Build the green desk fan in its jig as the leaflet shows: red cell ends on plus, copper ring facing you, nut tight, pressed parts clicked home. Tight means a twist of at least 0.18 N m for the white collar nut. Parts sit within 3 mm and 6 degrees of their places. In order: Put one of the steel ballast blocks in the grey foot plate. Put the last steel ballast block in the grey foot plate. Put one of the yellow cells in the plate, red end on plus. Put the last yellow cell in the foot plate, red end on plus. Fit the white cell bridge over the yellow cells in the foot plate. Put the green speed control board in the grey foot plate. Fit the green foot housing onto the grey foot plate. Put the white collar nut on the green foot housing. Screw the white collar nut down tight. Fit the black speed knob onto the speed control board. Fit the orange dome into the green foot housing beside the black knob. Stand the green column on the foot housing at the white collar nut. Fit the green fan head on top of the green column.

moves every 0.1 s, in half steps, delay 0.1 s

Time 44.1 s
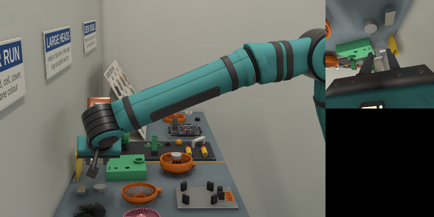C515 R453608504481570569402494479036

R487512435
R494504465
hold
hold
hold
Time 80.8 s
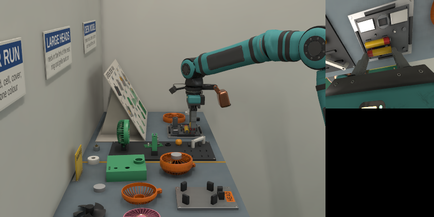C515 R533619627500600501500499600064

R502514498
R502518498
R502520498
hold
hold
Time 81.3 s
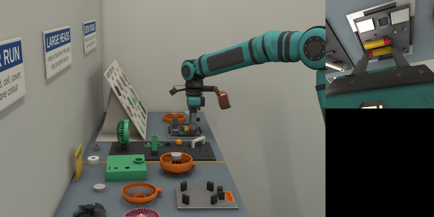C515 R533620627500600501500499600064

hold
hold
R500502498
R502498498500500500510
R502496498500500500509
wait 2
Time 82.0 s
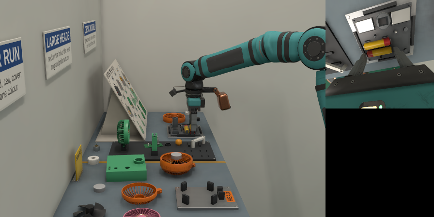C515 R533621627500600501500499600074

R502490498
R503468493500494500500
R506444489500486498500
R509440482501466494500
R510456478502448489500
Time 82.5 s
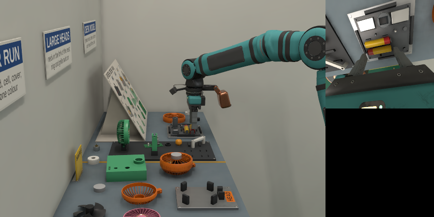C515 R533618627500600500498500600073

R510476478504434487500
R511488480503426485496
R511492482505424485500
R509494484506424487493
R509494484508424488500
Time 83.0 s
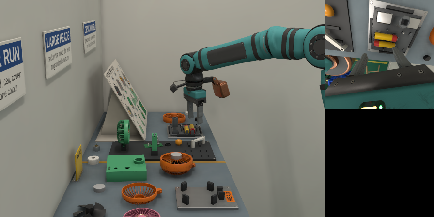C515 R535612623508600504458500591069

R507494484510424488494
R507494484512424490500
R506494487512424490494
R506496487513424492500
R505494485513424494494
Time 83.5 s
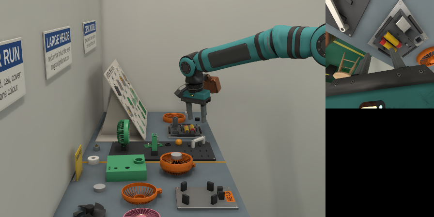C515 R537612621511598515418500557053

R505496485515424495500
R503496485516424497494
R503496485516422499500
R501496486514422500494
R501494484514424501500
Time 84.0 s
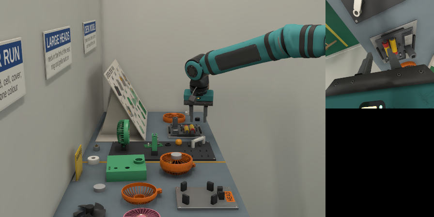C515 R537611618503596528400500509041

R499496484515424503495
R499494484515424505500
R499496482516424507496
R498494480514424508500
R498496480514424510497
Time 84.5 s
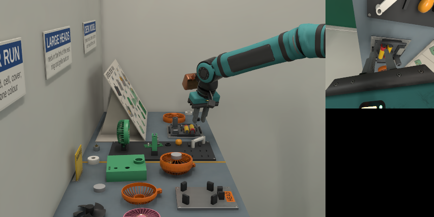C515 R537611615482592534412500453026

R498496480512422510500
R500496478510422512500
R500496476508422513500
R500494476509424515500
R499494474507424515500
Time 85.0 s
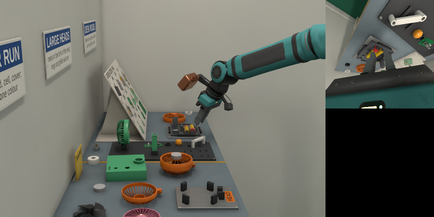C515 R537611612462588527443500418023

R499496474507422515500
R501496471505422515500
R501496471503422516500
R503496471501422516500
R505494469499422514500
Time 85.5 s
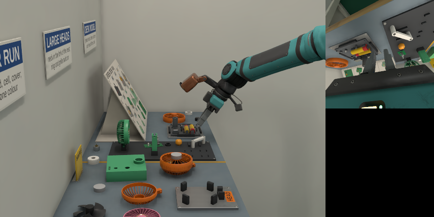C515 R537610607444583506491501400023

R507496468497422515500
R507496468495422515500
R509496468492422514500
R512496465492424512500
R513496461492432510500
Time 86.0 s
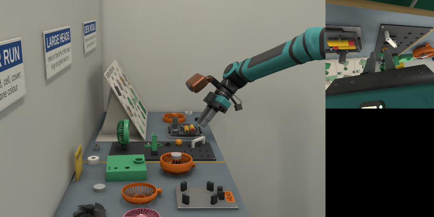C515 R538610601441577474542501409023

R517496460492442510500
R513496469495460505500
R509498480496478503500
hold
hold
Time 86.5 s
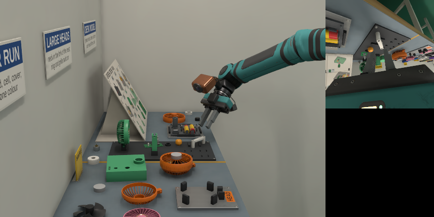C515 R540610595451572451571501430023

R502498498
hold
R492502489496500503500
R479512475490500510500
R467524461483500517500
R462532456479500520500
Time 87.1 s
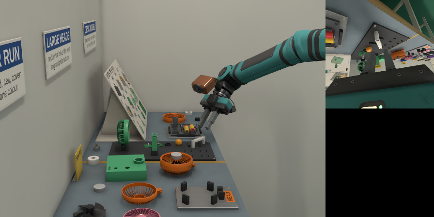C515 R538611592449568448572500430023

R467536463481500518500
R479538475
R490530488
R497520494
hold
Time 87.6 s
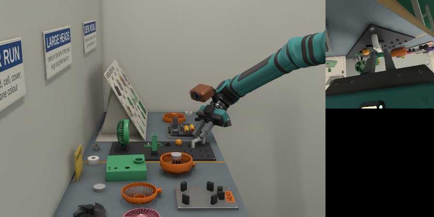C515 R534618588444559442572500430023

hold
R502498500500500500485
hold
hold
hold
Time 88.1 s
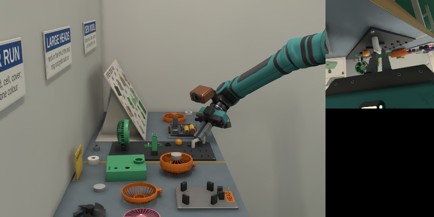C515 R534619588444559442572500430011

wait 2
R499474508500502500500
R497454519500508500500
R493444540500520500500
R491452552500534502500
R487464563502542502500
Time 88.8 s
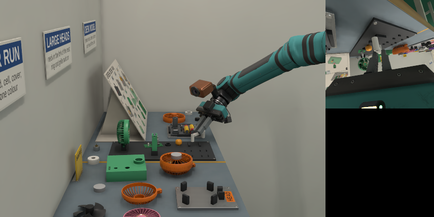C515 R533613592441559445568499427011

R488472569502548502500
R488476571502548500500
R488480571502550500500
R488484571502550500500
R488488571502550500500
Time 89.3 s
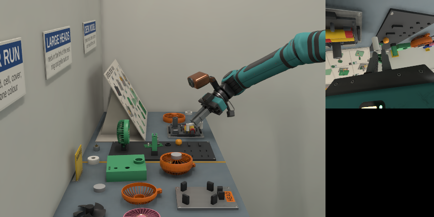C515 R530608606427559466542500409011

R491490573502550502500
R491494575502550502500
R493498572502546500500
R492504570502542500500
R494518556500530500500
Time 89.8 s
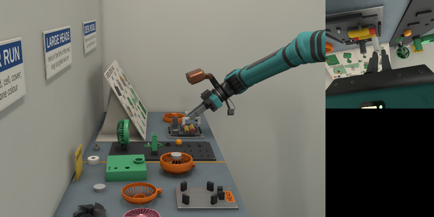C515 R528607620420559491511500401011

R495530540500520500500
R498528521
R499518508
hold
R502498498502500500500
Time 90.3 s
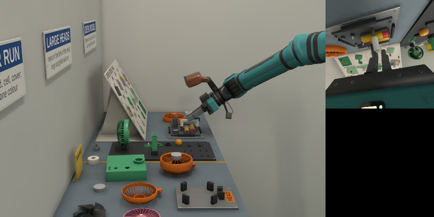C515 R527612627419559500500500400011

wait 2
R500500498
R500504500500500502500
R500508500
R500510500
R500512498
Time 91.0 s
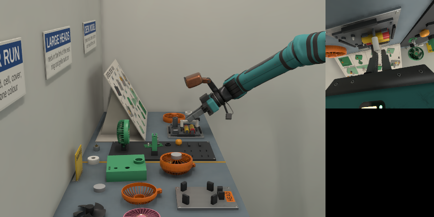C515 R527613627419559500500501400011

R500512498
R502512498
R502512498
R502512498
R502514498
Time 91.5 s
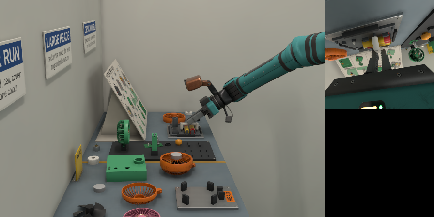C515 R527615627419559500500501400011

R500512498
hold
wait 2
R502498498
R502496498500500500510
R502496498502500500509
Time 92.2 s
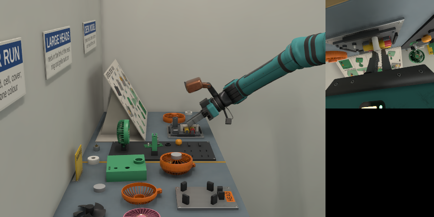C515 R527617627419559500500501400011

hold
hold
R499490496
R496466491
R488440480500500498500
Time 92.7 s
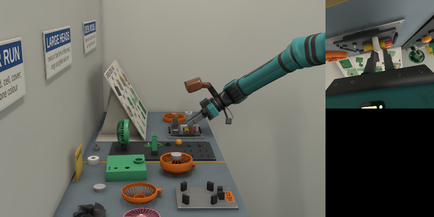C515 R527617627419559501500501400020

R470438446499500494503
R450454411500500488506
R433482384499498482500
R425500373500498478500
R424512371500498476500
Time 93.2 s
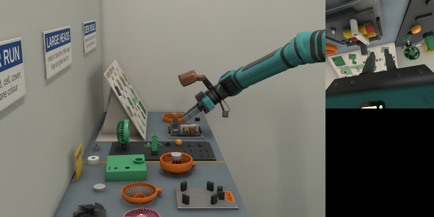C515 R521609617422563501500501400026

R427514375500500478500
R433514384499500482500
R444510400500500488500
R461506432499498492500
hold
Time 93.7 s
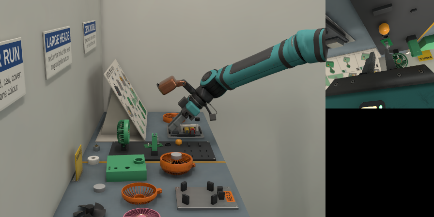C515 R507612593432573500500500400026

hold
hold
R502498498
hold
R489504498501500506500
R469512499501500516500
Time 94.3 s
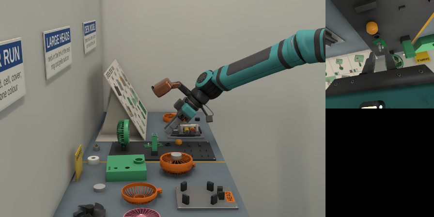C515 R505612589433574499501500400026

R451522499501500526500
R443530500499500531500
R453534500499500529500
R472540501
R488534500
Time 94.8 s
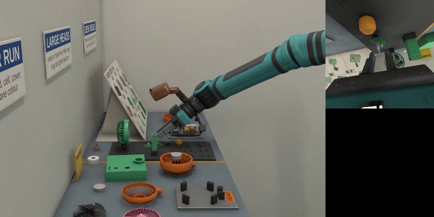C515 R496617589423564499501500400026

R498522498
hold
hold
R500498498500500500480
hold
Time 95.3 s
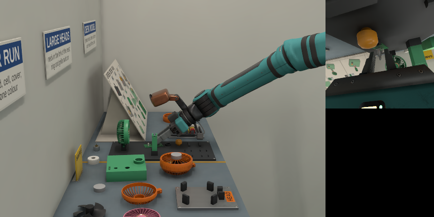C515 R495621589421561499501500400026

hold
R502498500
hold
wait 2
R504468501
R507440507500502500500
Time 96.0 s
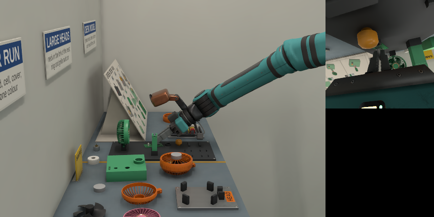C515 R495621589421561499501500400008

R521406527500506500500
R535392549502510500500
R552394574502512502500
R565408590502514502500
R574428607502516502500
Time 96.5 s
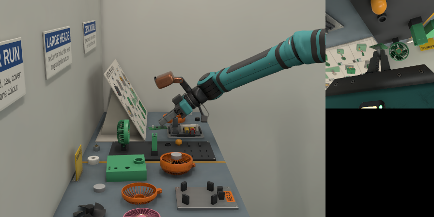C515 R500604597421561503496500400008

R579444614500518500500
R584462619502518500500
R584474621502518500500
R586488621502518500500
R584502621502518500500
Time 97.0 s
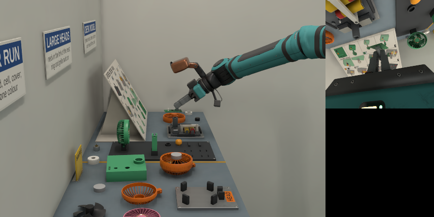C515 R516595620421560512485501401008

R584522617502518500500
R578542610502514500500
R559566581502510500500
R535588551
R516590520
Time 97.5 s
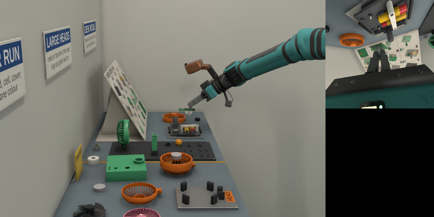C515 R530602641423560520476501403008

R505580505
R504552497
R502526498
hold
hold
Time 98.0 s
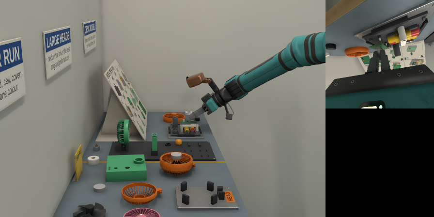C515 R531615643423560521475501403008

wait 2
R500500498
R500504498498500500500
R500508498
R501512496
R501512496
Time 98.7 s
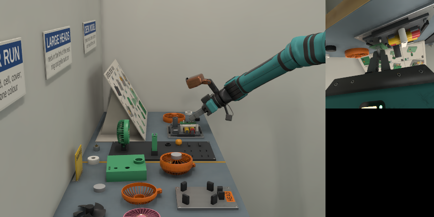C515 R531617643423561520475500403008

R501512496
R502508498
R500498498
R500492498
R500488498
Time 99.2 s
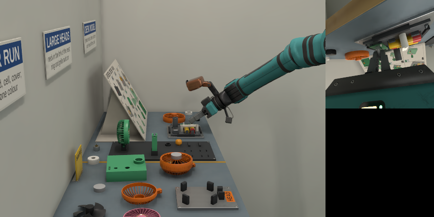C515 R531618643423560520475500403008

hold
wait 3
R502498498
R502500498
R502504498
R502504498
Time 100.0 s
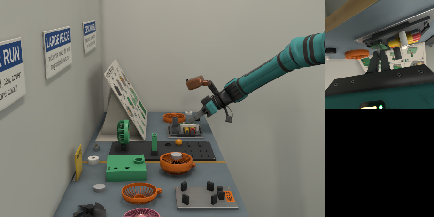C515 R531618643423561520475500403008

R502504498
hold
hold
R502498498500500498509
hold
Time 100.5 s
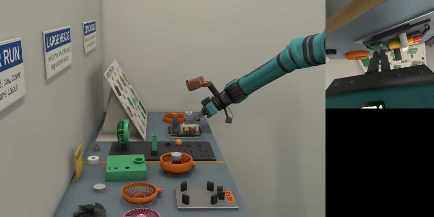C515 R531619643423560520475500403010

R501490496500500500500
R498460490
R492430479502498500500
R476412445502490498500
R460414412500480498504
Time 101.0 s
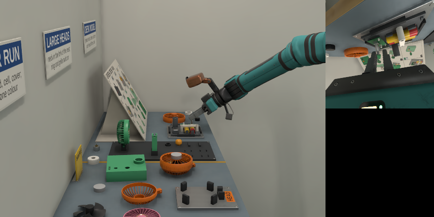C515 R531613642423561520475501403017

R445432382499466496500
R440446368499458494511
R439462363499450492500
R441472360499448492509
R441480360499446492500
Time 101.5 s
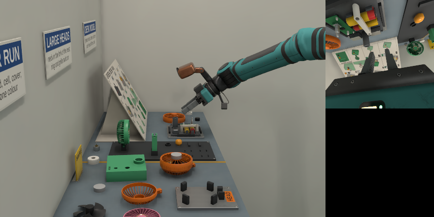C515 R520601619423564502499501400038

R440484358501446492508
R440488358501446492500
R442492358501446494505
R442496358501446494500
R443500360501446494500
